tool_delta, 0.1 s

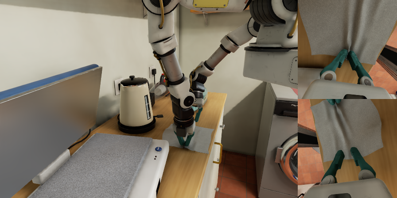R 178 364 778, -21 86 -47, -92 0 40, 17. L 116 389 628, 8 98 18, 92 0 -40, 1. Camera 409, -1 32 95, 100 5 0

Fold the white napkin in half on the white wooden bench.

R500500500 L500500500500500500499
